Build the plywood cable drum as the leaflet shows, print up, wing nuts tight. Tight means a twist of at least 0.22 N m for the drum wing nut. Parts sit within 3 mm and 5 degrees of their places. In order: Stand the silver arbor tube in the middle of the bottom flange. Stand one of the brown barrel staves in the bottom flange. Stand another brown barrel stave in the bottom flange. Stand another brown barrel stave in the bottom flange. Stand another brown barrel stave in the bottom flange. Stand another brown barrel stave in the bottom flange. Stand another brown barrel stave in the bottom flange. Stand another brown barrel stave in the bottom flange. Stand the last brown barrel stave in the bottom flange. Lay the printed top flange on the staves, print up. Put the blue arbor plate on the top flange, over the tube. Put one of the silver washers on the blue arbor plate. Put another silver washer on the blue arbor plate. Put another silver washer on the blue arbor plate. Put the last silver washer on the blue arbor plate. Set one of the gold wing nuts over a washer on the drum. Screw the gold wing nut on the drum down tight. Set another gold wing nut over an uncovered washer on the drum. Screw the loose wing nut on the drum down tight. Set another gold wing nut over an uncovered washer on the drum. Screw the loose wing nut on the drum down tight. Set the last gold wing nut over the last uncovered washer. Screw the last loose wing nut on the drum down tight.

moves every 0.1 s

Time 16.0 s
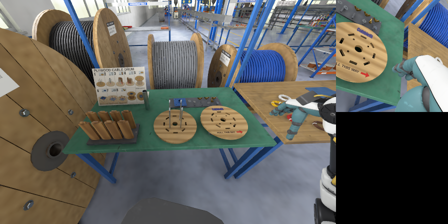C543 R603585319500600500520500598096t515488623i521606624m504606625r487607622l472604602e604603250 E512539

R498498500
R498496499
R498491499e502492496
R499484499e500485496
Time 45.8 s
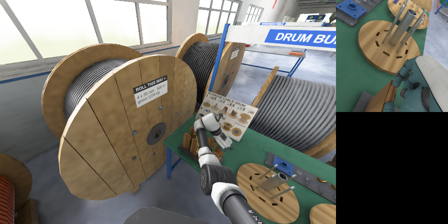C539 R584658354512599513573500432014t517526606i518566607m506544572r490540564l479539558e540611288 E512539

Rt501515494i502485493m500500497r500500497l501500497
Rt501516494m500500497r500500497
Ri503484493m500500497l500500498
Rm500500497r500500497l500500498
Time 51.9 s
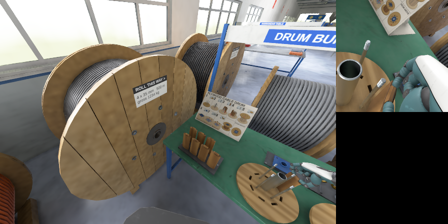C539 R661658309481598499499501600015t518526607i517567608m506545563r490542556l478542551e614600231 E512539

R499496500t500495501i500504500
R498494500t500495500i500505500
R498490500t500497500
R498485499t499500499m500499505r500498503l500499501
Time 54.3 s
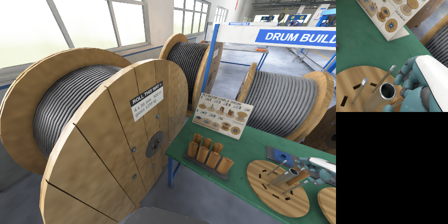C539 R661646309481598499499501600021t517522607i517572608m506544574r490540566l478540559e621594226 E512539

B521543468
B516533475
B511523483
B505511492
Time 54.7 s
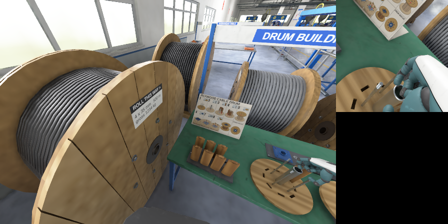C539 R662646308481598499499501600021t517522607i517572608m506544574r490540566l478540559e620594226 E512539

hold
hold
hold
hold
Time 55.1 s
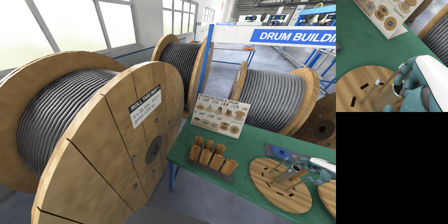C539 R660647309481598499499500600021t517522607i517572608m506544574r490540566l478540559e616594228 E512539

hold
hold
hold
hold
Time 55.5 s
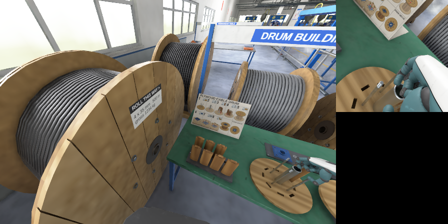C539 R661646309481598499499501600021t517522607i517572608m506544574r490540566l478540559e618594226 E512539

R495499502500504499500
R488498506500509499500
R478498511499515498500
R469498516499521498500
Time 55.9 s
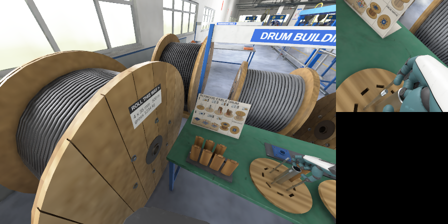C539 R654647313483599501515502599021t517522607i517572608m506544574r490540566l478540559e617594221 E512539

R465499518500524498500
R464499520500526498500
R463499521500527498500
R462498523499528498500
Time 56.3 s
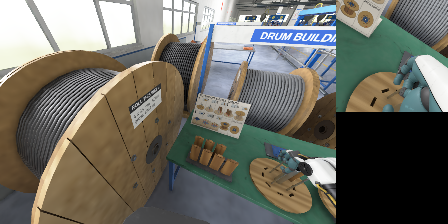C539 R640647321487599506550501587021t517522607i517572608m506544574r490540566l478540559e612605219 E512539

R462498523499530497500
R461498523498531497500
R461499523498530498500
R460499524497530498500
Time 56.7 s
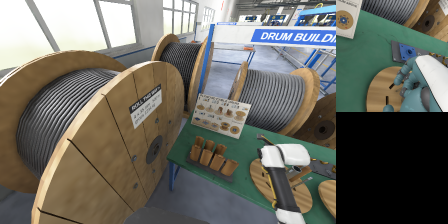C539 R625646330493599509582500557021t517522607i517572608m506544574r490540566l478540559e587627238 E512539

R457500524496532498500
R455500525496533498500
R454500525496534499500
R454500526496534499500
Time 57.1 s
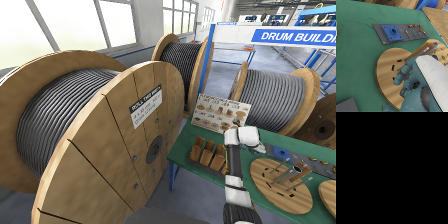C539 R607647341498600506599501512021t517522607i517572608m506544574r490540566l478540559e557630263 E512539

R454499526496534500500
R456500525496533500500
R460503522497530500500
R467507518498524500500
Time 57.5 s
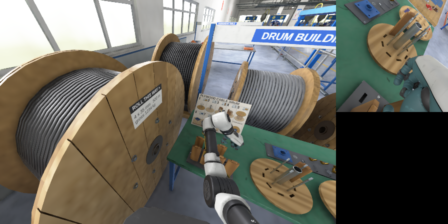C539 R589648350500600501594500467021t517522607i517572608m506544574r490540566l478540559e543618281 E512539

R476511512498517500500
R486512506499511500500
R494510502
R497507500
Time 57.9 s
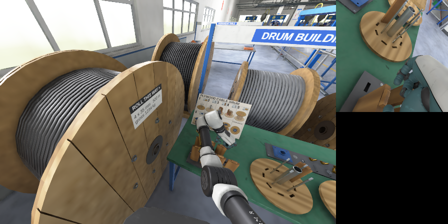C539 R584653353500600500589499454021t517522607i517572608m506544574r490540566l478540559e541612287 E512539

R498502499500500501500
hold
hold
hold
R499501500
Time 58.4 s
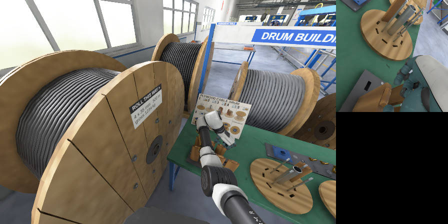C539 R584654353500600500589500454021t517522607i517572608m506544574r490540566l478540559e541612287 E512539

R499504500
R499506500501500499500
R499507500
R498507499
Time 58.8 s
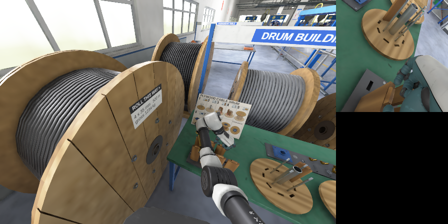C539 R584657354500600500589500454021t517522607i517572608m506544574r490540566l478540559e541612287 E512539

R498504499
R499501499
R499500499
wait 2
Rt501505500i501495501
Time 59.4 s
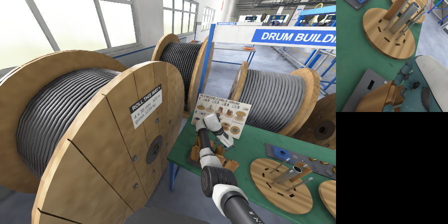C539 R584658354500600501589500454021t517522607i517572607m506544574r490540566l478540559e541612287 E512539

hold
hold
Rt499498500i500495500
Ri499499500
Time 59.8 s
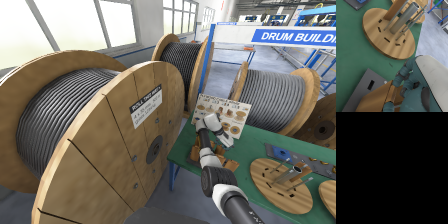C539 R584658354501600501589500454016t517525607i518567608m506544574r490540566l478540559e541612287 E512539

Rt500504498i501495498m500500498r500500499l501500499
Rt501512496i502491496m500500497r500500497l501500497
Rt501515495i502487494m500500497
Rm500500497r500500497
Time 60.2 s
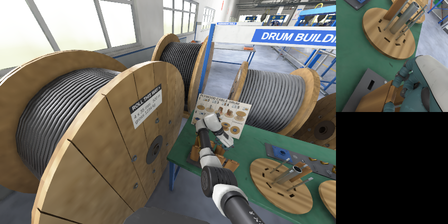C539 R584658354500600501589500454015t517525606i518566607m506544571r490540564l479540557e541612287 E512539

Rt502515494i503484493m500500497r500500497l501500498
Rm500500497l501501498
Rm500500497r500500497l500500498
Rt501515494m500500497r500501497l500500498
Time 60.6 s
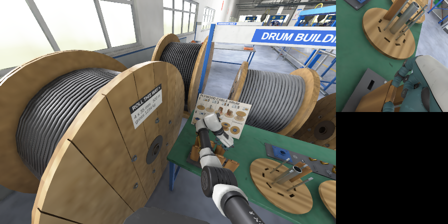C539 R584658354500600501589500454014t518526606i519566608m506544568r490540561l479540555e541612287 E512539

hold
R499497499m500500497r500501497l500501498
R499493499
R499488499
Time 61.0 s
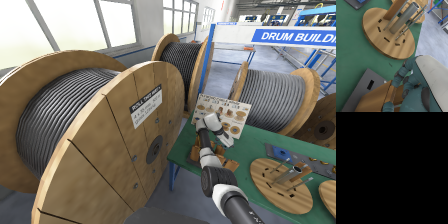C539 R584657353500600500589500454014t518526607i519566608m506544564r490541557l478541552e541612287 E512539

R498485499m500501498r500501499l500501499
R498488499
R500492499500499500500
R503493496r500501499
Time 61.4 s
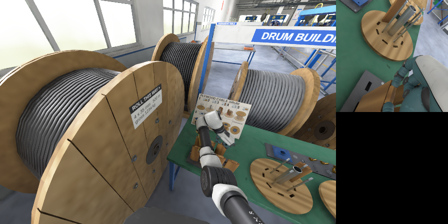C539 R584653353500600500589500455015t518526607i519566608m506545562r490542557l478542551e541612287 E512539

R507493492500498500500
R514494486500496500500
R522496480500493500500
R530497474500491500500
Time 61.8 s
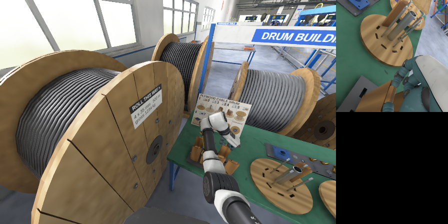C539 R590652348500600500592500460015t518526607i519566608m506545562r490542556l478542551e544617282 E512539

R535498469500490500500
R539498465500489500500
R542498463500487500500
R544498462500487499500
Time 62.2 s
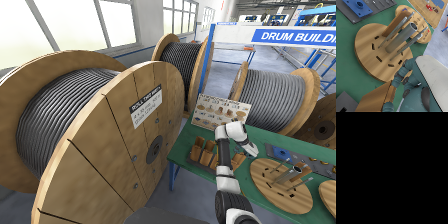C539 R607652335499600501597501476015t518526607i519566608m506545562r490542556l478542551e554627269 E512539

R543499462500487499500
R544499461500487500500
R543498461501487500500
R543497462501487500500
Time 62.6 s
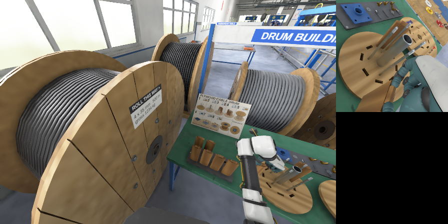C539 R626652319499600501600501495015t518526607i519566608m506545562r490542556l478542551e572632250 E512539

R543498462500487500500
R544498463500487500500
R545498465500486500500
R546498470500486500500
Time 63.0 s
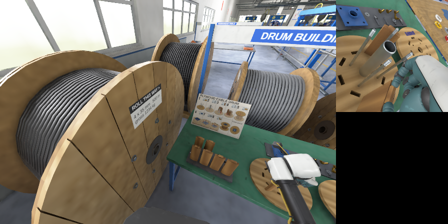C539 R645652304499600501599501515015t518526607i519566608m506545562r490542556l478542551e597622224 E512539

R547498474500485500500
R549498482500481501500
R550497491500478501500
R547496500501477500500
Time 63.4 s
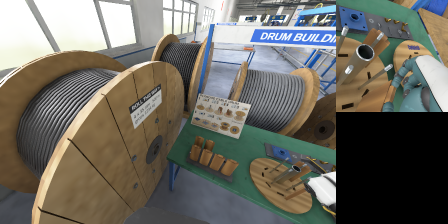C539 R665653296497600500591503541015t518526607i519566608m506545562r490542556l478542551e615596210 E512539

R540496507501478499500
R535497511501478499500
R530499512500477500500
R527499513500477500500
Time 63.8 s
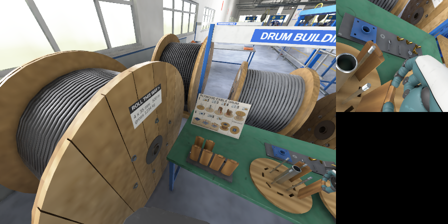C539 R681652300497600499573502568015t518526607i519566608m506545562r490542556l478542551e616597218 E512539

R521500514500479500500
R514501515500481499500
R505503515500484499500
R497503511500490499500
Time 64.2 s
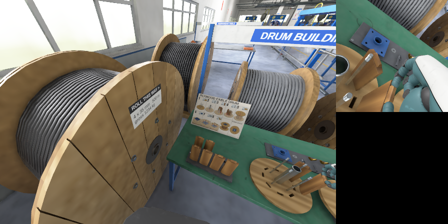C539 R688653306497600499552502586015t518526607i519566608m506545562r490542556l478542551e614599235 E512539

R492502506
R492501502500499499500
R494500501
hold
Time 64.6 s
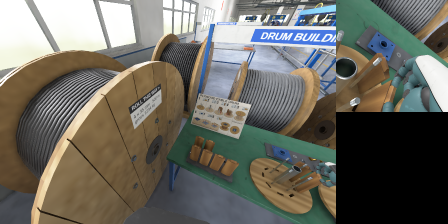C539 R686655308498600499548502587015t518526607i519566608m506545562r490542556l478542551e613601237 E512539

hold
hold
hold
hold
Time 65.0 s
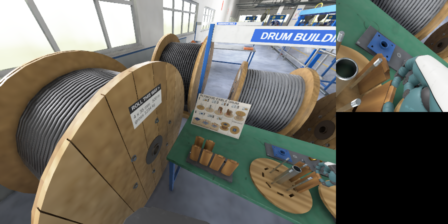C539 R686655308498600499548502587015t518526607i519566608m506545562r490542556l478542551e613601237 E512539

R497497498
hold
hold
hold
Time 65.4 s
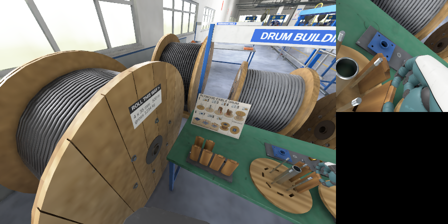C539 R686655308498600499548502587015t518526607i519566608m506545562r490542556l478542551e613601236 E512539

R497497501
R496498502
R495498503
R495498502
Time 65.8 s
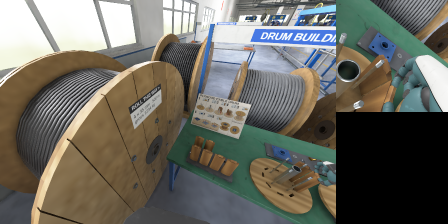C539 R685655309498600499548502587015t518526607i519566608m506545562r490542556l478542551e613601237 E512539

R497498501
R498500500
R498501499
R498502499
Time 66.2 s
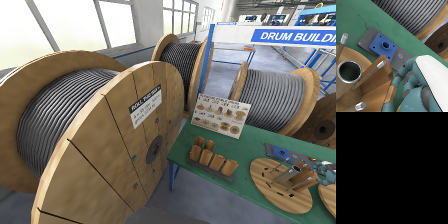C539 R684656309498600499548502587015t518526607i519566608m506545562r490542556l478542551e612602237 E512539

R498502499
R498502499
R498503498
R498503498501501501500
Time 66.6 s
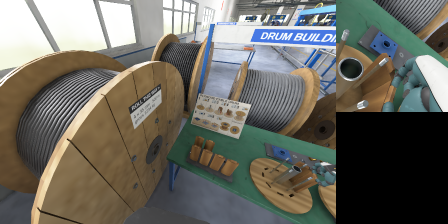C539 R684658309498600499549502587015t518526607i519566608m506545562r490542556l478542551e612602238 E512539

R498502498
hold
R498499499
hold
hold
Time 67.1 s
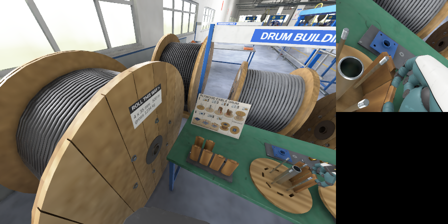C539 R685659309497600500549502587015t518526607i519566608m506545562r490542556l478542551e612602238 E512539

R498498499t501512495i501488494
R498496499t500504498i500496498
Rt500499500i500501500
Rt499496500i500503500
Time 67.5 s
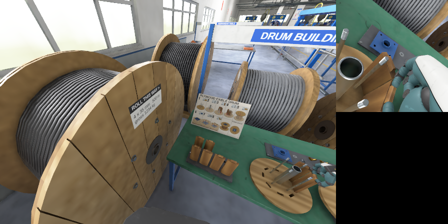C539 R684658309497600500549502587016t518525607i518567608m506545562r490542556l478542551e612602238 E512539

R498494499t499494502i500505500
R498490499t499495500
R498485499t500499499i500503500m500499503r500499502l500499502
R498480499i499502500m500499506r500499504l501498503
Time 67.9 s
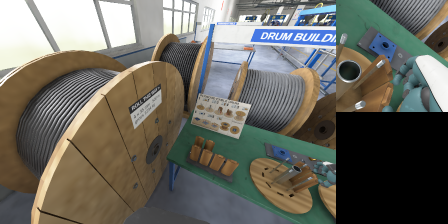C539 R684655309497600500549502587022t517520607i518571608m506544564r490542557l478541552e613601236 E512539

R498478499m500500507r500497505l501498505
R498479499t500501500m500500506r500499506l500500504
R499483499i499500500m500500506l500500503
R498488500t499501500r500501503l500500503
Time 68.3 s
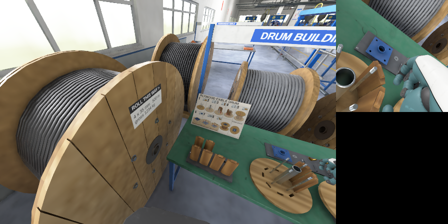C539 R684647309497600500549502587022t517521607i517572608m506544572r490540563l478540557e615599234 E512539

R498493500r500500502l500500502
Rm500500501r500500502
Rl500499501
Rl501499501
hold
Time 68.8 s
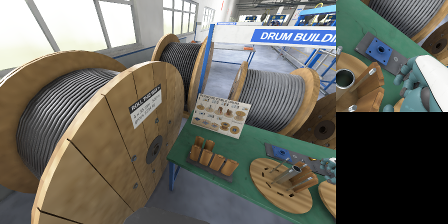C539 R684647309497600500549502587021t516522607i517572608m506544574r490540566l479539560e615598233 E512539

B502498505
B506494518
B513487535
B518482550
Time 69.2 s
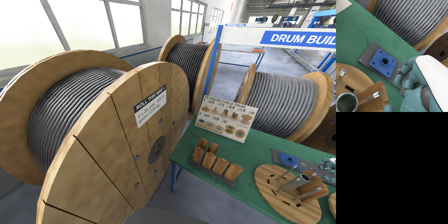C539 R686646309497600500549501587021t516522607i517572608m506544574r490540566l479539560e616598232 E512539

B522479558
B523478561
B521480556
R496495499500500499500 B516484544
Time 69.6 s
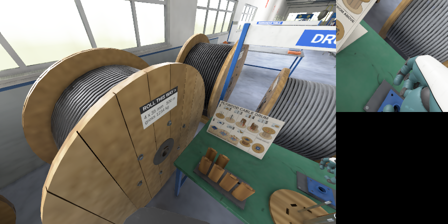C539 R684647309496600500549502587021t516522607i517572608m506544574r490540566l479539560e612598230 E512539

B510490527
B504497511
hold
R496497496
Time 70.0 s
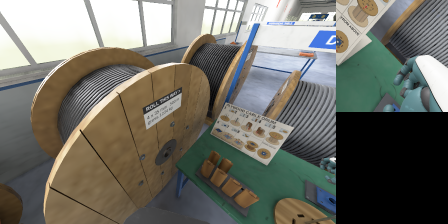C539 R684646308497600500549502587021t516522607i517572608m506544574r490540566l479539560e615598232 E512539

hold
hold
hold
hold
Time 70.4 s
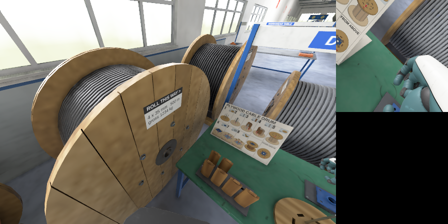C539 R684647309497600500549502587021t516522607i517572608m506544574r490540566l479539560e615598233 E512539

hold
hold
hold
hold
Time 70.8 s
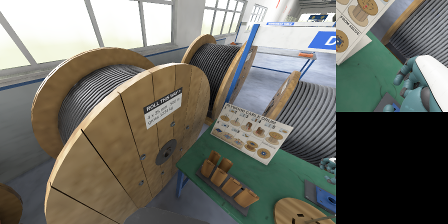C539 R684647309497600500549502587021t516522607i517572608m506544574r490540566l479539560e615598233 E512539

E489503
E464508
E430516
E398523
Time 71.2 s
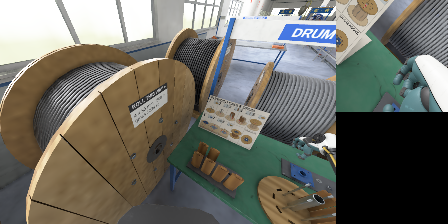C542 R667646341497600499533502594021t516522607i517572608m506544574r490540566l479539560e612597254 E501541

E375529
E367531
E373529
E396524
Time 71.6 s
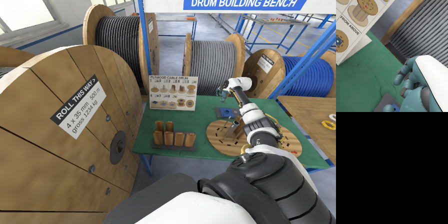C549 R582643414498600498478502598021t516522607i517572608m506544574r490540566l479539560e582594311 E470549

E430516
R499498498
hold
hold
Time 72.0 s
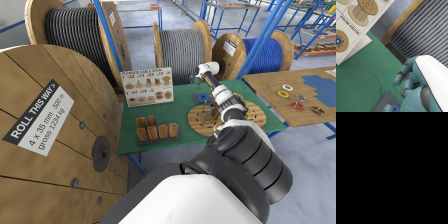C551 R548642426498600498461502592021t516522607i517572608m506544574r490540566l479539560e566594325 E459551

hold
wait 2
R499498498
R494498494500498500500
R488498489500495500500
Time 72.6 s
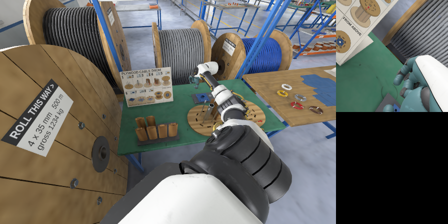C552 R545642425498600497459502591021t516522607i517572608m506544574r490540566l479539560e566594325 E459551

R480498481500490500500
R471498473501485500500
R462498465501481500500
R456498461500479500500
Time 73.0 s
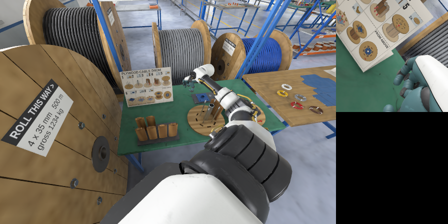C551 R532642414499600498439501579021t516522607i517572608m506544574r490540566l479539560e573593320 E459551

R453498459500478500500
R453498459500478500500
R453499459500477500500
R453499459500477500500
